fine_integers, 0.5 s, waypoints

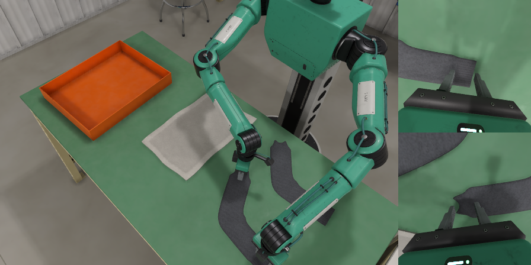R 572 171 26, 1 0 -100, 85 52 0, 48. L 752 455 23, -1 0 -100, 5 100 0, 48. Base. Camera 1133 555 1145, -40 -46 -79, -75 66 0
57202,17085,2581,15291,27362,-14,4757,75186,45547,2314,-786,-31333,-28,4800,0,0,0

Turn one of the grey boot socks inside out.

57215,17042,1140,15519,27300,68,4757,75131,45430,971,-793,-31407,-165,4800,23,48,-1
